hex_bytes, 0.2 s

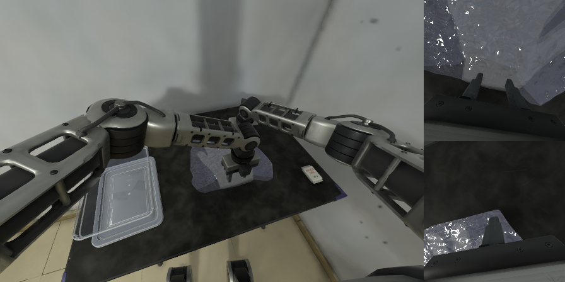R 117 509 506, -6 94 34, 98 0 18, 0. L 91 505 283, 0 100 0, 95 0 32, 50. Base. Head -5 48. Camera 525, 0 74 67, 100 0 0

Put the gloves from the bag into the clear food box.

800800800800800800FEF7F67FE85B8008008008BA800800800800800
